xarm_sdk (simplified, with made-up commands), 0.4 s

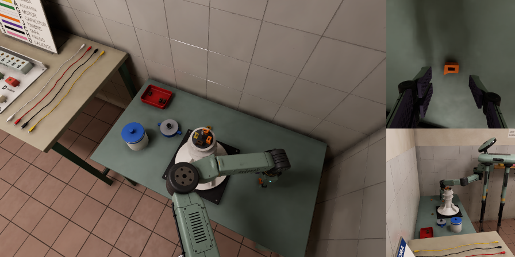R 661 222 41, 0 0 -100, -63 -77 0, 54. Base. Camera 277 176 1029, 25 40 -88, 81 -58 -3
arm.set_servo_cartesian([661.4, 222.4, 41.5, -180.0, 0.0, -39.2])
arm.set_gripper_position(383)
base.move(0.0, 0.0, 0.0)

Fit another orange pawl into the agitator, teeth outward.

arm.set_servo_cartesian([660.3, 222.1, 9.6, -179.9, -0.1, -40.5])
arm.set_gripper_position(258)
